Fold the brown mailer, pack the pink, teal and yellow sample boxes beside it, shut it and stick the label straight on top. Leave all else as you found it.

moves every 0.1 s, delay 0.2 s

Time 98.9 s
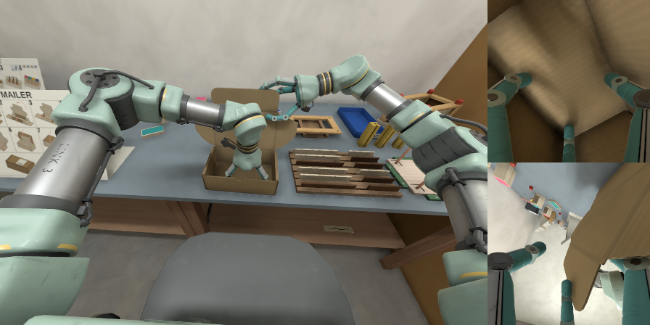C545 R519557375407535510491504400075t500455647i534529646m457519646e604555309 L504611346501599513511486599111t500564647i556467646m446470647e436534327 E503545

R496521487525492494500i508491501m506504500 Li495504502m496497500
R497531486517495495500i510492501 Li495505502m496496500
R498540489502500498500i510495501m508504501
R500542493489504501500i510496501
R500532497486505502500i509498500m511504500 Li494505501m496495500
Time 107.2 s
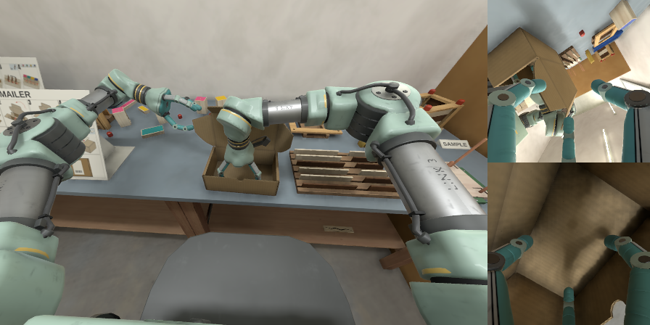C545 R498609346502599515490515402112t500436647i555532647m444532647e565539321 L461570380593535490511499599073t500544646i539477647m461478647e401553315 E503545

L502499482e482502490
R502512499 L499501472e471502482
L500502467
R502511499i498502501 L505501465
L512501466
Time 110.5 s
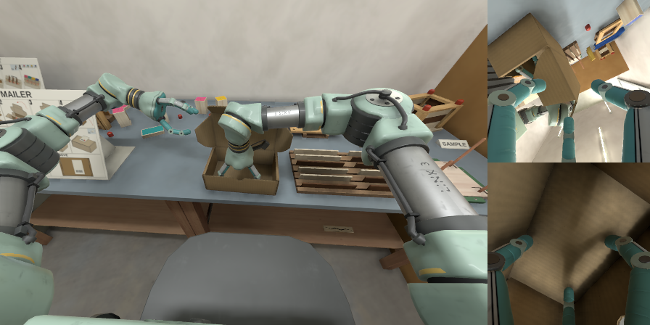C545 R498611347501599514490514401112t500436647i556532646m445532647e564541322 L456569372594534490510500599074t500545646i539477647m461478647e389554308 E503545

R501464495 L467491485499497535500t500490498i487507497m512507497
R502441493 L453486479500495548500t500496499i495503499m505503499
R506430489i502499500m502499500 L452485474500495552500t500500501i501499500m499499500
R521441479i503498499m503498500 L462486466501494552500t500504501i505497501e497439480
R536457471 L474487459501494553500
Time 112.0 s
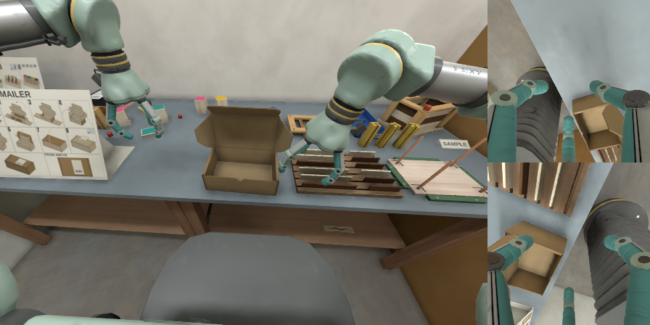C545 R546576323478598505475499403112t500436647i555532647m444533647e621530290 L433563346500600500493500600068t500542646i536479646m464479646e387513294 E503545

R506498497
hold
hold
hold
hold
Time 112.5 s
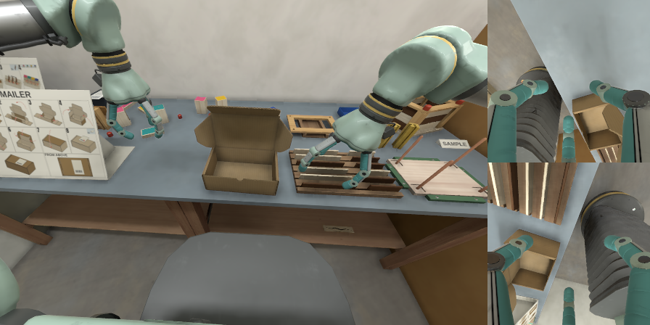C545 R552575322474597503473495404112t500436647i555532647m444533647e626532285 L433564347500600500493500600068t500542646i536479646m464479646e387513294 E503545

R501499498 L500498498
R502498498 L500498498
hold
hold
R500499499
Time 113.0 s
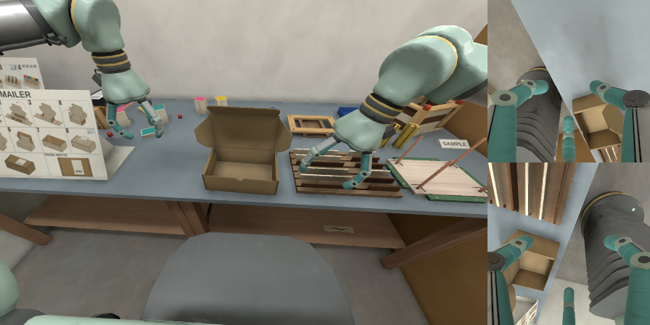C545 R552574321474597503473495404112t500436647i555532647m444533647e626532284 L433563346500600500493500600068t500542646i536479646m464479646e387513294 E503545

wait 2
R500498499 L500498498
R500494499e499494501 L500494498e502495502
R500487499e499488501 L500487498e502489502
R500480499e499481501 L500480499e502481502
R500473498e499476502 L500473499e503476502
R500469498e498473502 L500469499e503473502
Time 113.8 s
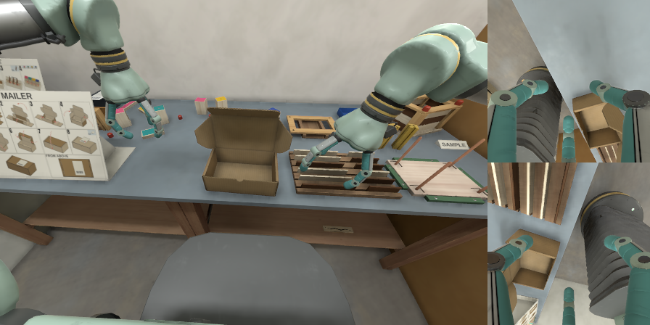C545 R552574322474597503473495404112t500436647i555532647m444533647e626532284 L433563346500600500493500600068t500542646i536479646m464479646e387513293 E503545

R500469499e498472502 L501469499e503472502
R500471499e498473502 L501471499e503473502
R500474499e499475502 L500474499e502475503
R500473499e499474502 L500473499e502475502
R500474499e499475502 L500474499e501476503
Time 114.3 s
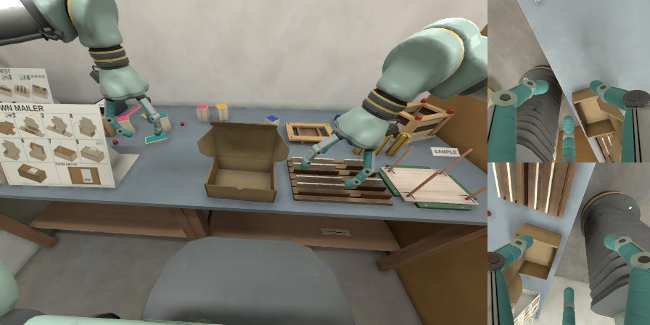C545 R552573321474597503473495404112t500436647i555532647m444533647e626531284 L433561346500600500493500600068t500542646i536479646m464479646e388512293 E503545

R500472499e499473502 L500472499e502474502
R500472499e499474502 L500472499e502474502
R500472499e499474502 L500473499e502474502
R500474499e499475502 L500474498e502475502
R499475499e499476502 L500475498e501476502
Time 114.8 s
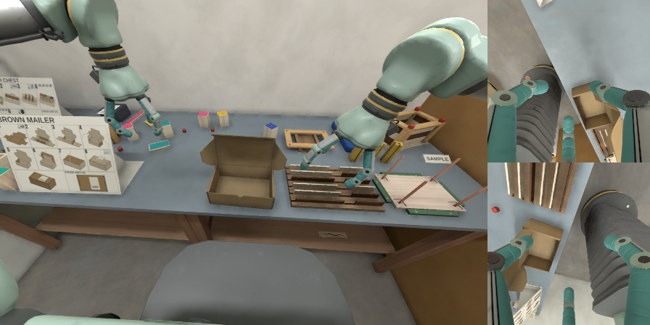C545 R552573321474597503473495404112t500436647i555532647m444533647e626532284 L433561346500600500493500600068t500542646i536479646m464479646e388513293 E503545

R500475498e499475502 L500474499e502475502
R500474498e499475502 L500473499e502475503
R500474498e499474502 L500473499e502474503
R500476499e499476502 L500476498e501476503
R500482499e500480502 L500482499e500481503
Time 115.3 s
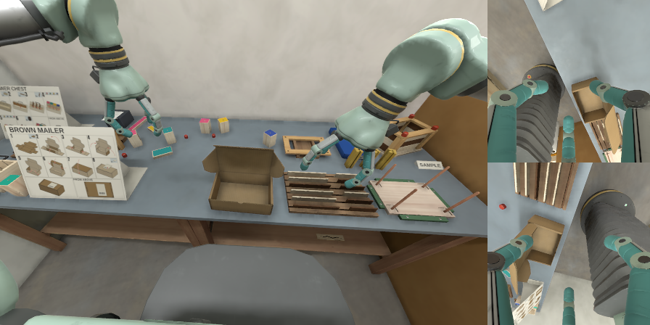C545 R552573321474597503473495404112t500436647i555532647m444533647e626531284 L433562346500600500493500600068t500542646i536479646m464479646e387512293 E503545

R500489499
hold
hold
hold
L500497498
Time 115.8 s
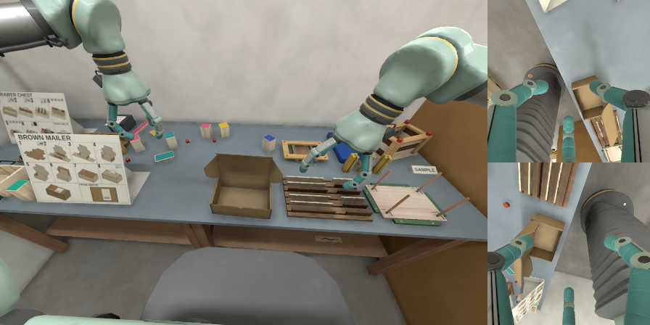C545 R552575321474597503473495404112t500436647i555532647m444533647e626532284 L433564346500600500493500600068t500542646i536479646m464479646e387514294 E503545

hold
hold
B499502497
B497507491
B494514483
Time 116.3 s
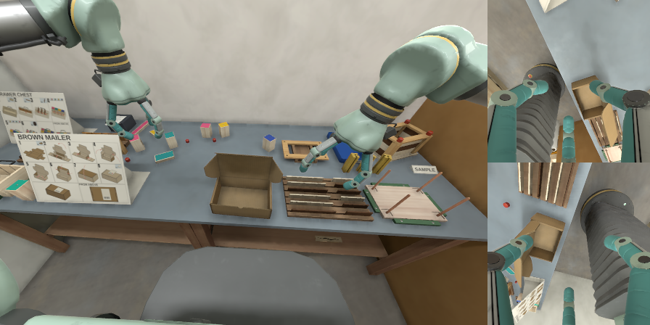C545 R552575321474597503473495404112t500436647i555532647m444533647e626532284 L433563346500600500493500600068t500542646i536479646m464479646e387513293 E503545

B492521476
B490527469
B488533461
B485538454
B483544448
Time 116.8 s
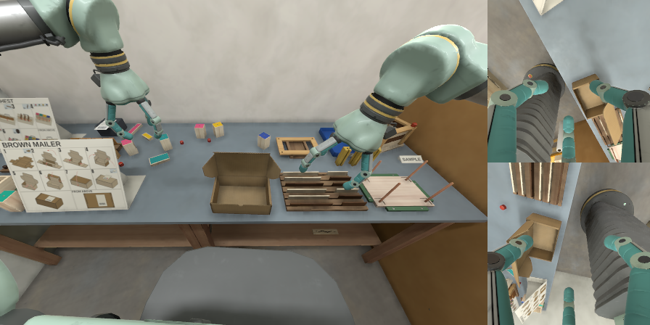C545 R552574321474597503473495404112t500436647i555532647m444533647e627532287 L433563346500600500493500600068t500542646i536479646m464479646e387513292 E503545

B482549442
B481554436
B480557432
B479561428
B478565424
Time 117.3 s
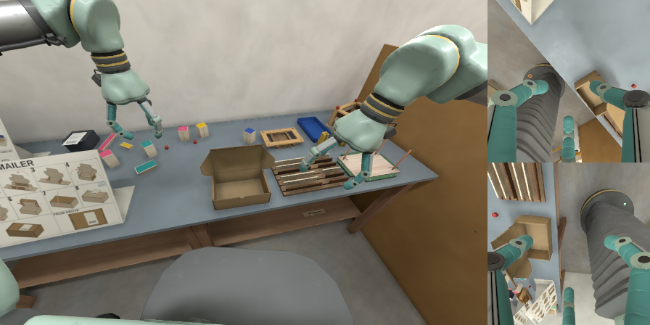C545 R552574321474597503473495404112t500436647i555532647m444533647e627532289 L433563346500600500493500600068t500542646i536479646m464479646e388513292 E503545

B477568420
B476570418
B476571416
B476572415
B476572415
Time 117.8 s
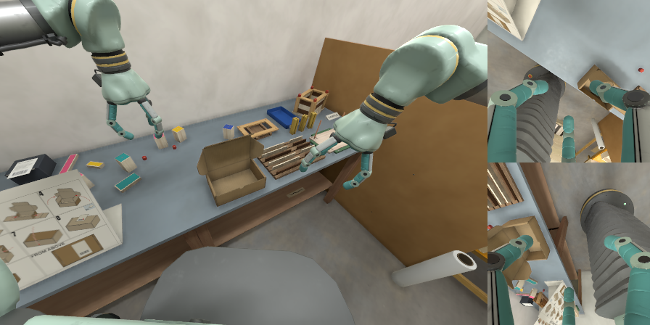C545 R552574322474597503473495404112t500436647i555532647m444533647e626532285 L433563346500600500493500600068t500542646i536479646m464479646e387513294 E503545

B476572416
B477571417
B477569419
B477566421
B478564424
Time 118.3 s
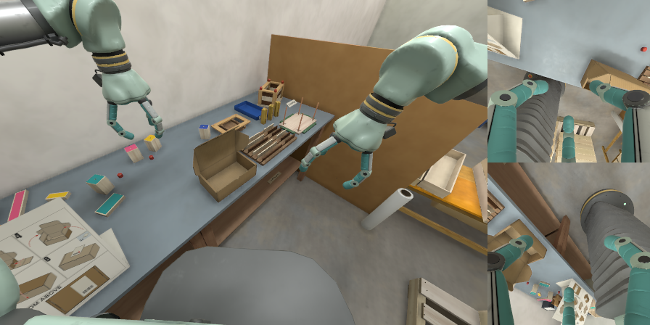C545 R552574322474597503473495404112t500436647i555532647m444533647e626532285 L433563347500600500493500600068t500542646i536479646m464479646e387513294 E503545

B479561428
B480557433
B481552438
B483547444
B485542450
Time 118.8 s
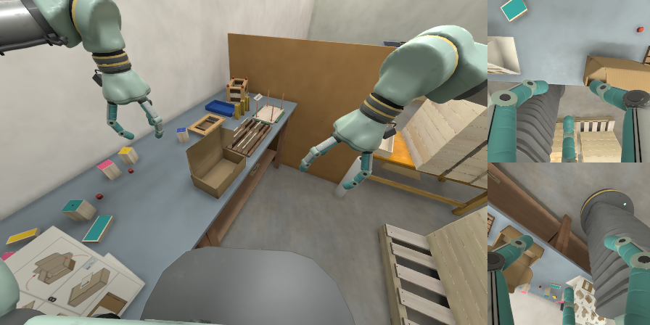C545 R552574322474597503473496404112t500436647i555532647m444533647e628532288 L433563347500600500493500600068t500542646i536479646m464479646e389513293 E503545

B487536457
B488531463
B490525470
B492518478
B495511486
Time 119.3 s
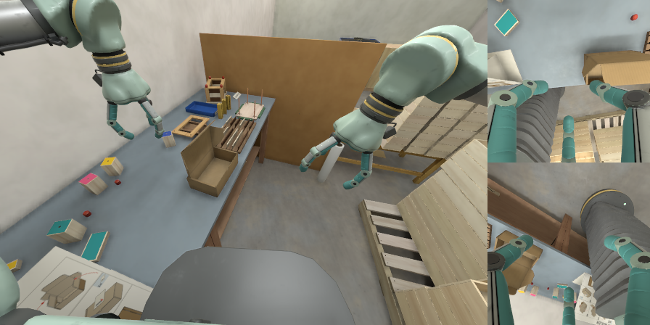C545 R553574322474597503473496404112t500436647i555532647m444533647e628532286 L433563346500600500493500600068t500542646i536479646m464479646e388513293 E503545

B498506493
hold
hold
hold
hold
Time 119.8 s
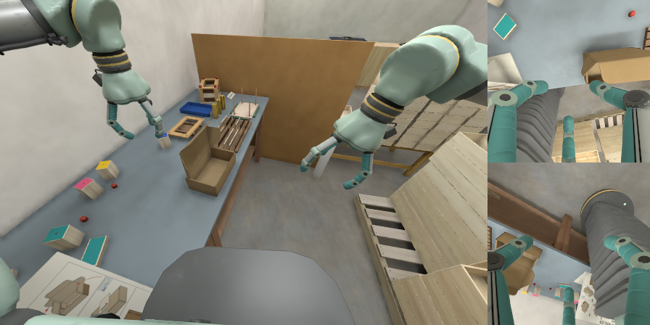C545 R552575322474597502473495404112t500436647i555532647m444533647e626532284 L433563346500600500493500600068t500542646i536479646m464479646e387513293 E503545

hold
hold
hold
hold
hold
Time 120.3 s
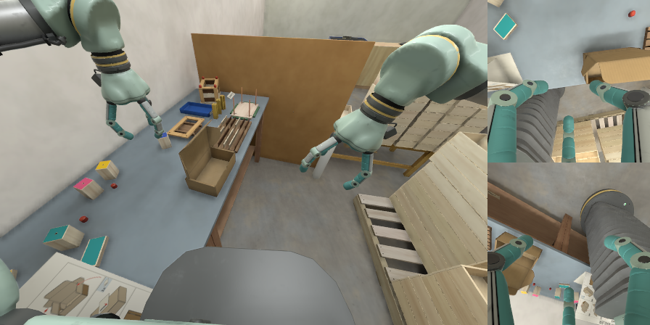C545 R552574321474597503473496404112t500436647i555532647m444533647e626532284 L433563346500600500493500600068t500542646i536479646m464479646e387513294 E503545

Le500507505
Le498516509
Le497524512
Le498525513
Le500524513
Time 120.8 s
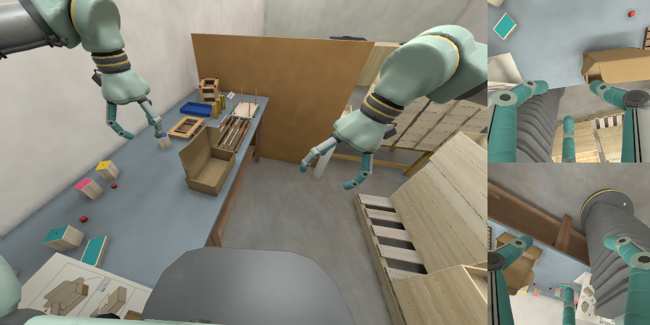C545 R552575321474597503473495404112t500436647i555532647m444533647e626532284 L433563346500600500493500600068t500542646i536479646m464479646e386517295 E503545

Le501524513
Le501524512
Le502523512
Le503520511
hold
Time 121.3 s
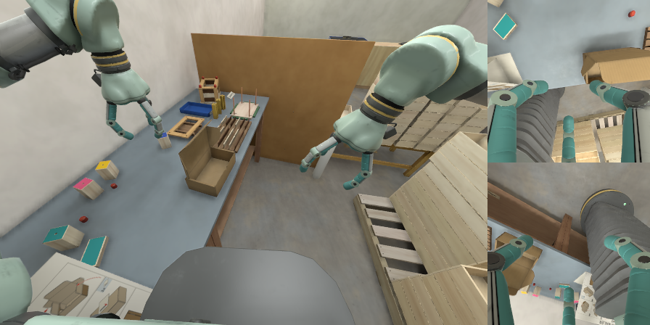C545 R552575321474597503473495404112t500436647i555532647m444533647e626532284 L433563346500600500493500600068t500542646i536479646m464479646e385527300 E503545

hold
hold
hold
L480507488500490500500i501500500
L460516477500480501500
L442523469501471501500
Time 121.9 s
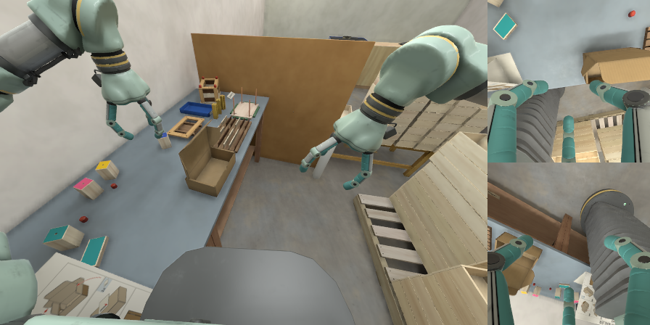C545 R552575321474597503473495404112t500436647i555532647m444533647e626532284 L433563346500600500493500600068t500542646i536479646m464479646e385531301 E503545

L438525467501469501500
L437525467501469501500
L439525467500469501500
L440525468500469501500
L440525468500469501500
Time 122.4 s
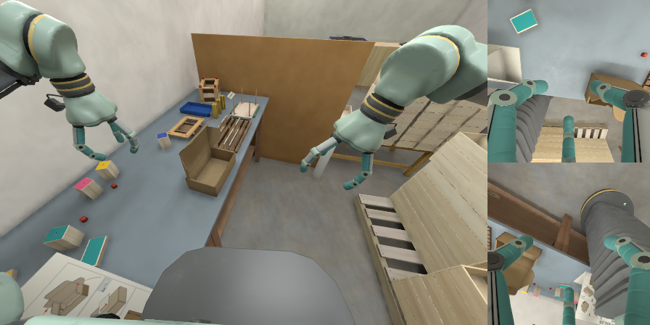C545 R552574321474597503473496404112t500436647i555532647m444533647e627532284 L410574334499600501453499588068t500542646i536479646m464479646e368541281 E503545

L440524468500469502500
L439524468500469502500
L439524468500469502500
L439524467500469501500
L441523464501469501500
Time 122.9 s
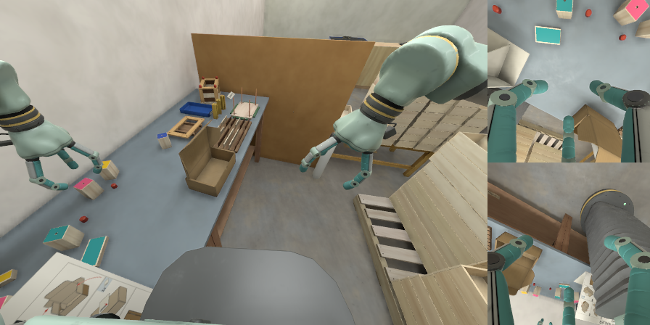C545 R552575322474597503473495404112t500436647i555532647m444533647e627532284 L383585321497600500419498558068t500542646i536479646m464479646e358549258 E503545

L443521461501469502500
L445519456501470502500
L447517453501470502500e499508450
Re499502502 L448515451502469502500e502510451
L449515450502469502500e504511455
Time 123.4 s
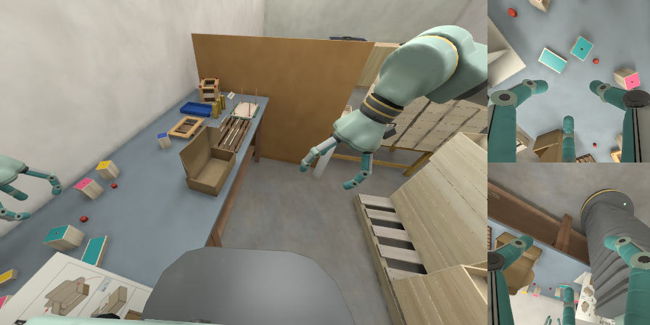C545 R552574322474597503473495404112t500436647i555532647m444533647e627532285 L356595303496600499401496512068t500542646i536479646m464479646e355553235 E503545

L449514450502469502500e506510457
L448515449501470502500e507510462
L448515449501469502500
L448515450502469502500
L448515450502469502500
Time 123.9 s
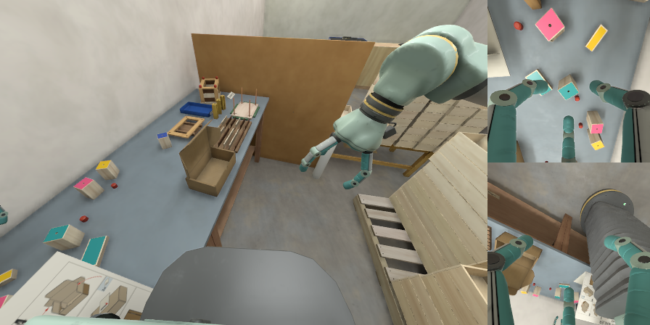C545 R552574322474597503473495404112t500436647i555532647m444533647e627532285 L335602284494600499405494471068t500542646i536479646m464479646e358557217 E503545

L447515449502470502500
L447515449501470502500e505501486
L447515449501469502500e502501494
L447517450501469502500e501503500
L449521452502471502500
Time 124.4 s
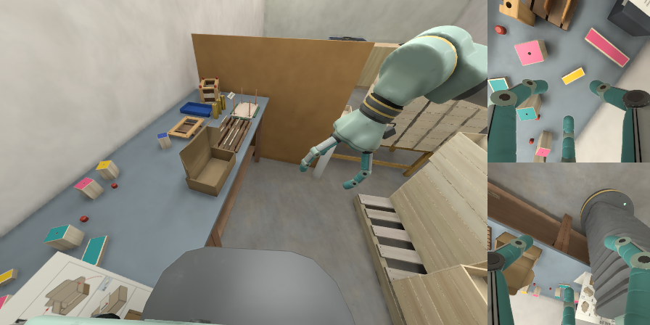C545 R552575322474597503473495404112t500436647i555532647m444533647e627533285 L310610261493600498431494428068t500542646i536479646m464479646e360559209 E503545

L460535461501477502500
L473545473501484502500
L486537486
L495520494
L500504498500499501500
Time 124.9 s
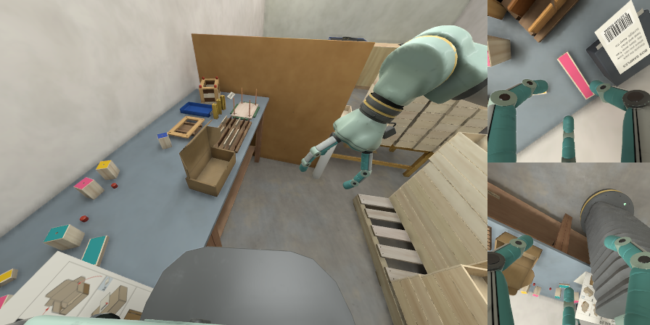C545 R553574322474597503473495404112t500436647i555532647m444533647e627533285 L294623246492600497456494410068t500542646i537479646m464479646e360565212 E503545

L501499499
hold
hold
L502515501
L502530502
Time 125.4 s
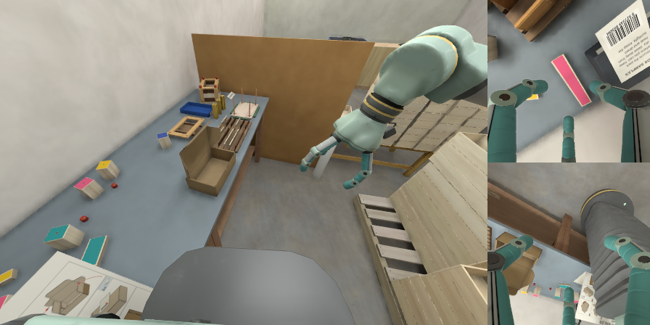C545 R553574322474597503473495404112t500436647i555532647m444533647e627533285 L293626245491600497458494409068t500542646i537479646m464479646e360566212 E503545

L503543502e502524508
L502546501e502527511
L502547500e502528513
L501545500e503526515
L501535499
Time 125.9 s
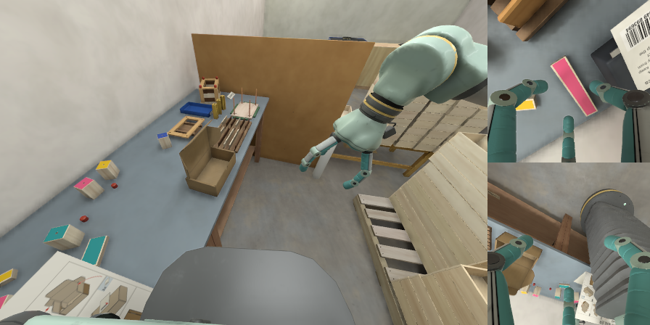C545 R552574322474597503473495404112t500436647i555532647m444533647e627533285 L294643246491600497458494410068t500542646i537479646m464479646e361575216 E503545

L501524499
L501512499
L501504499500499500500
hold
hold
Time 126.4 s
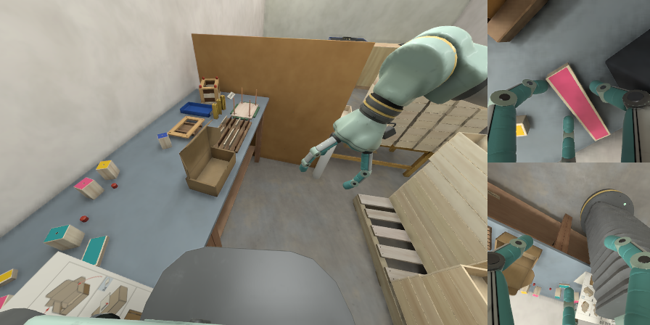C545 R553575322474597503473495404112t500436647i555532647m444533647e627533285 L294654246491600497458494409068t500542646i537479646m464479646e362581219 E503545

hold
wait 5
Lt500495500i496502500m504502500
hold
Lt500495500i496502500m504502500
Lt500495500i496502500m504503500
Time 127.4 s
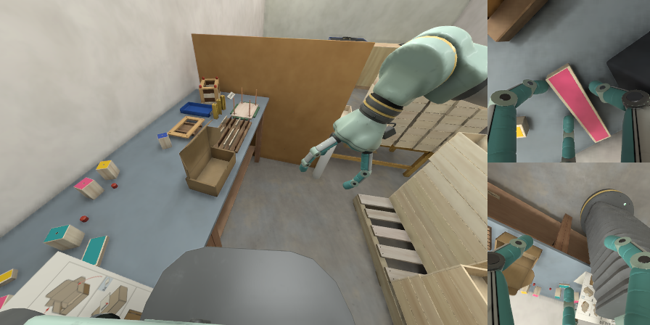C545 R553575322474597503473495404112t500436647i555532647m444533647e627533285 L294654246491600497459494409062t500539647i534480646m466480646e362581219 E503545

Lt500495500i496502500
Lt500495500i496502500m503502500
Lt500495500i496502500m504502500
Lt500501500i496502500
Lt500501500i496503500m499500500
Li496503500
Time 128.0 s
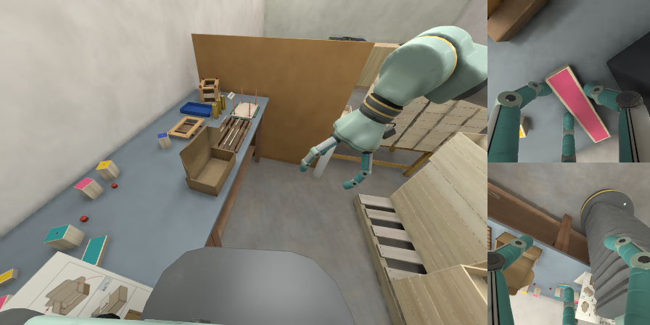C545 R552575322474597503473495404112t500436647i555532647m444533647e627533285 L294654246491600497459494409050t500533647i529483647m471483646e362581219 E503545

Li496503500
Lt500498500i499501500m501501500
Lt500492498i493505497m509505498
Lt500486496i486509494m516509495
Lt500483494i482512491m519511493
hold
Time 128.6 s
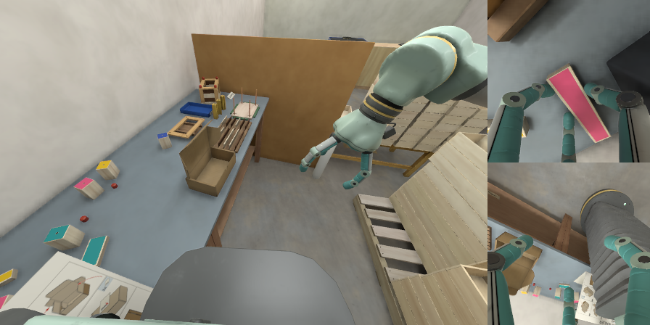C545 R552575322474597503473495404112t500436647i555532647m444533647e627533285 L294654246491600497459494409043t500532647i523485646m476484645e362581219 E503545

Lt500482494i486512493m512510494
Li489512494m508509496
hold
hold
L501501499t500485496i495510497m503507498
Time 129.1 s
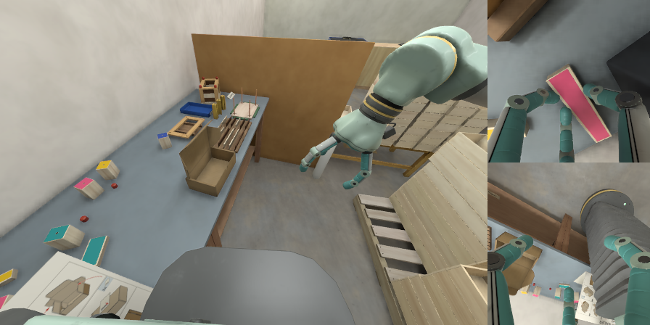C545 R553575322474597503473495404112t500436647i555532647m444533647e627533285 L294654246491600497459494409033t500532647i515485643m485486643e362581219 E503545

L501504500t500488496i498508498m500506499
Lt500489497i499507499m498504500
Lt500490498i501506500m496503501
Lt500491497i502505500m496502501
Li503505500m496502501
Lt500492498m495502502
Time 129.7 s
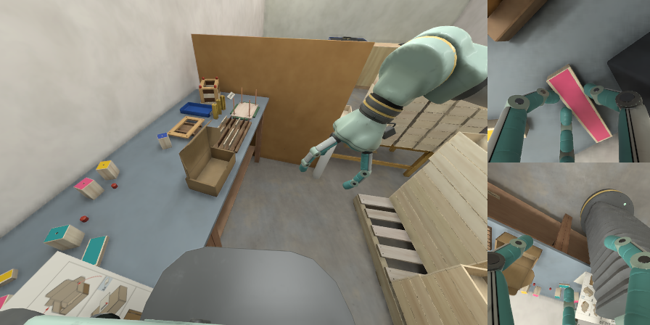C545 R552575322474597503473495404112t500436647i555532647m444533647e626533285 L293654247491600497459493409034t500533647i515486644m484486643e361581220 E503545

Lt500490498i501506500m497503501
L501500499t500486496i495509497m505507498
L501495499t500482494i491512495m511509494
L501486499t500482494
L501474499t500481494i491511495
L502456500m506509496
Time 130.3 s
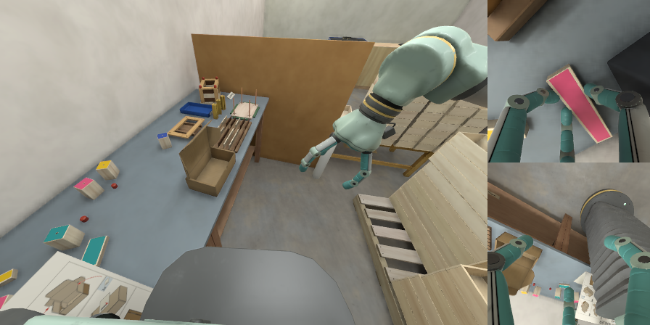C545 R552575322474597503473495404112t500436647i555532647m444533647e627533285 L294654247491600497459493409034t500533647i515486643m484486643e361580219 E503545

L503441502t500482494m503508498e497472485
L504432503i492513494e497470487
L504434503e497471491
L503453502e497477496
L502475501i493514494m502509497
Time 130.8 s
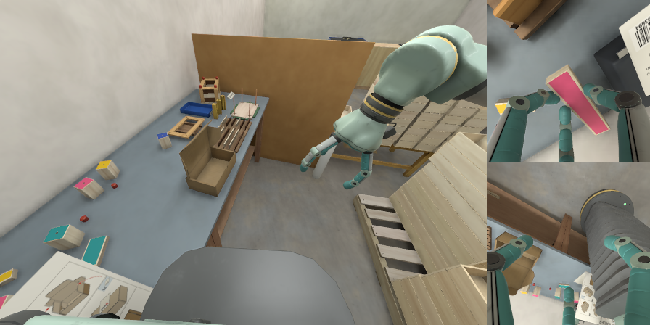C545 R553574322474597503473495404112t500436647i555532647m444533647e627532285 L294633247491600497459494409031t500532647i513485643m487486642e360569213 E503545

hold
hold
hold
L516497517500505500500i494515494m501509498
L531495536500511500500
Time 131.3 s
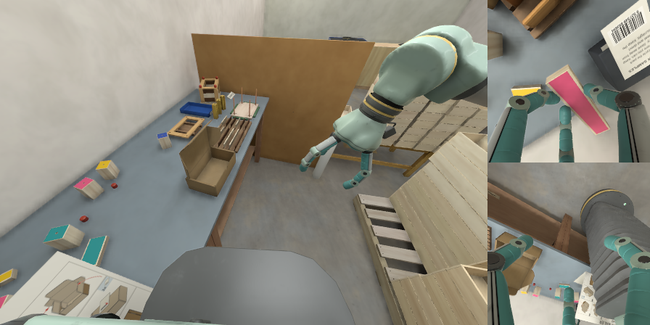C545 R552574322474597503473495404112t500436647i555532647m444533647e627532285 L295625248491600497459494409031t500532647i513485643m487487642e360566213 E503545

L544495551500515500500
L547495555501516500500e499504505
L547495555501516500500
L546494555501516500500i495516494
L546494554500516500500
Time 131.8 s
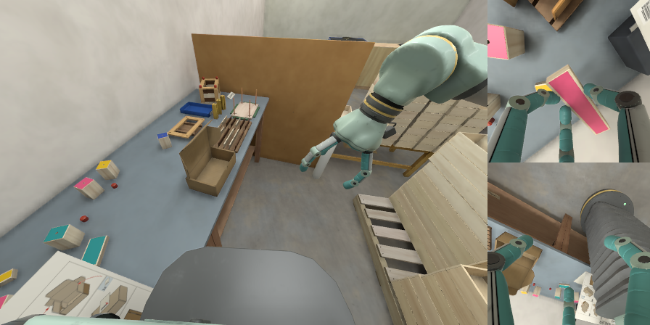C545 R553574322474597503473495404112t500436647i555532647m444533647e627533285 L310624267490600499442494419031t500532647i514486643m487487642e360566213 E503545

L547495554500515500500
L548495553500515500500e494497528
L551495551501516500500m500509498
L555495545501516500500
L560496538500516500500
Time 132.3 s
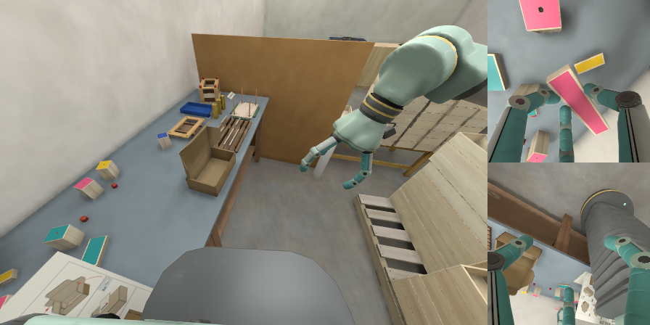C545 R552574322474597503473495404112t500436647i555532647m444533647e627533285 L330622291490599501425493434031t500533647i514486643m488487642e357565223 E503545

L564498531500516500500t500481493i495516494m499509499
L567498528500516500500
L568498526500516500500
L568498526500516501500
L567499526500516501500
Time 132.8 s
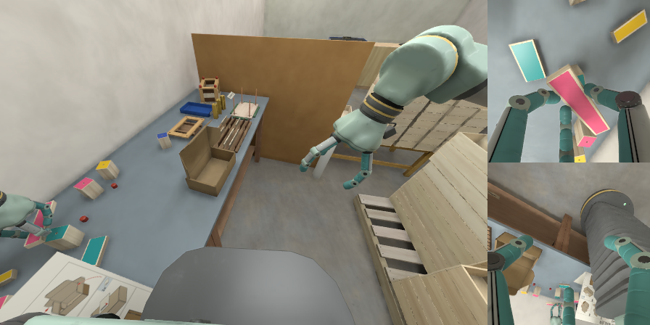C545 R552574322474597503473495404112t500436647i555532647m444533647e627532285 L354622304490599503413492452031t500533647i514486643m487487643e356560233 E503545

L567499526500516500500
L567498526500515500500
L568498525500515500500i495517494m498509499e509478557
L569499519500516501500e513476558
L570499513501516501500
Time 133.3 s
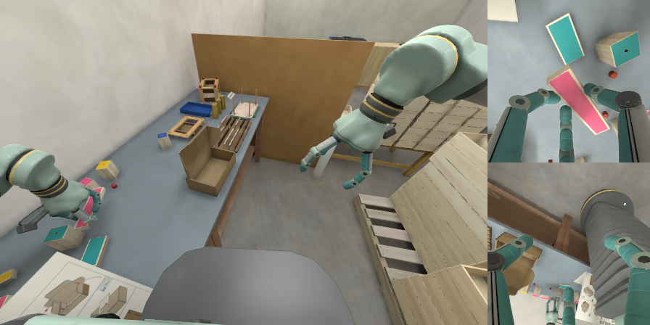C545 R552575322474597503473495404112t500436647i555532647m444533647e627532285 L385622317489599505404490475031t500533647i514486643m487487643e357553254 E503545

L571499503501516501500
L572499495500516501500
L572499490500516501500
L572499488500516501500e534488561
L572499489500516501500i496517494m497508500e542489564
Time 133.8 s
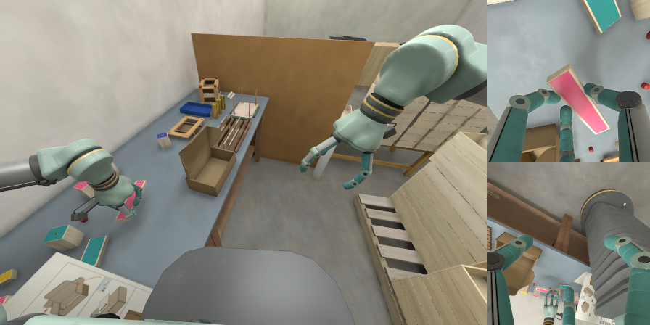C545 R552574322474597503473495404112t500436647i555532647m444533647e626532285 L412622320488599508401488497031t500533647i514487643m487488643e365545278 E503545

L572500490499516501500e550491566
L572501494499515501500e557495565
L571500499499515501500e563497561
L567500511500514501500e563498553
L560500525500512501500e560499543
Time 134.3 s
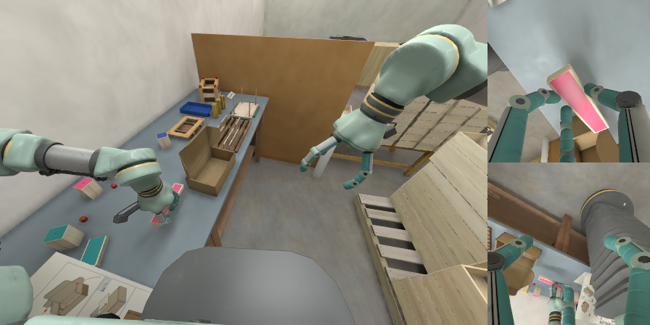C545 R552574321474597503473495404112t500436647i555532647m444533647e626532284 L446622316488599510403486522032t500533647i514487643m486488643e387541305 E503545

L546501543500507500500e548499530
L532501557
L522501565500501499500
L517501568
L515502569
